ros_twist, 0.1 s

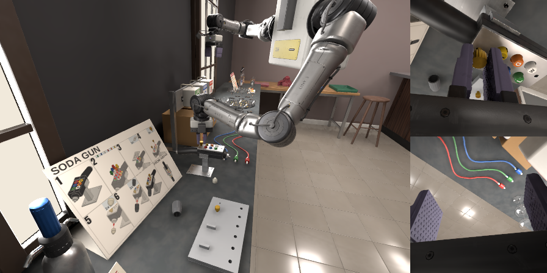R 326 -402 510, 4 3 -100, 47 -88 -1, 94. L 441 59 169, 0 0 -100, -100 6 0, 16. Base. Camera 517 824 549, -11 -90 -42, -99 11 1

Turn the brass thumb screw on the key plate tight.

right_twist: {linear: {x: 0.000, y: 0.000, z: 0.000}, angular: {x: 0.00, y: 0.00, z: 0.00}}
right_gripper: {position: 0.094}
left_twist: {linear: {x: 0.000, y: 0.000, z: 0.000}, angular: {x: 0.00, y: 0.00, z: -2.01}}
left_gripper: {position: 0.010}
cmd_vel: {linear: {x: 0.000, y: 0.000}, angular: {z: 0.00}}
